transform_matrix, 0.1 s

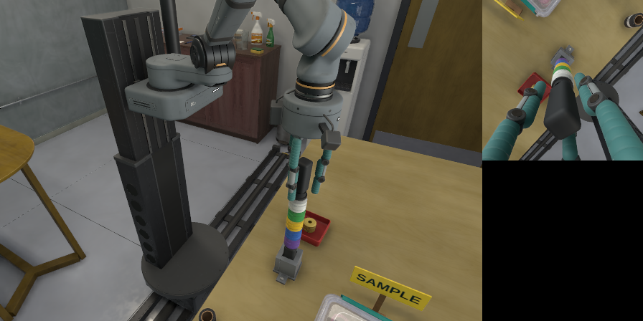R 568 -216 275, 1 -1 -100, -17 -99 1, 50. Camera 675 -681 654, -39 73 -57, 88 47 0
matrix: 0.986 -0.167 0.006 0.568 -0.167 -0.986 -0.010 -0.216 0.008 0.009 -1.000 0.275; gripper: 0.050

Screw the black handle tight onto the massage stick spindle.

matrix: 0.952 0.307 0.004 0.568 0.307 -0.952 -0.012 -0.217 0.000 0.012 -1.000 0.275
